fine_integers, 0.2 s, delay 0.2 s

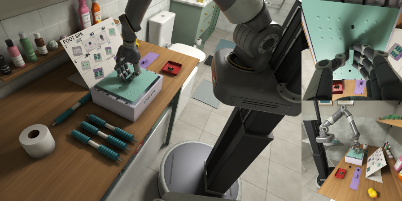R 548 -81 143, 6 -2 -100, 95 -31 6, 8, tips 0 -18 176, 30 13 178, 0 14 178, -30 11 178. Base. Camera 317 683 731, 10 -71 -69, -98 -19 6
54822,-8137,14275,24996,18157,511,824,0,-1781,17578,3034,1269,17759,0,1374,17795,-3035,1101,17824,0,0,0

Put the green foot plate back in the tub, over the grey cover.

54835,-8112,10107,24938,18184,521,0,0,108,16787,3034,377,17371,0,176,17297,-3034,25,17347,-13,1,2
